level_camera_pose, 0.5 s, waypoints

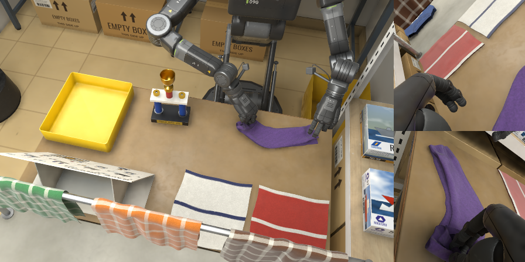R 209 1147 792, 3 100 -2, 76 -3 -65, 0, tips 14 39 125, 21 54 126, 6 53 126, -10 43 56, -22 42 51. L 435 1046 692, 0 100 0, 41 0 91, 44, tips 15 -17 124, 24 -76 125, 6 -76 125, -10 -40 66, -21 -39 59. Base. Camera 1173, 1 84 54, 100 -1 0
R552787448503600498576497435000t500500500i500500500m500500500r500500500l500500500 L609762423500600500541500591044t500500500i500500500m500500500r500500500l500500500 B500500500

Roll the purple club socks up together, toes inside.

R553785448496600502581504441000t505535482i499481491m499483490 Lt500500501
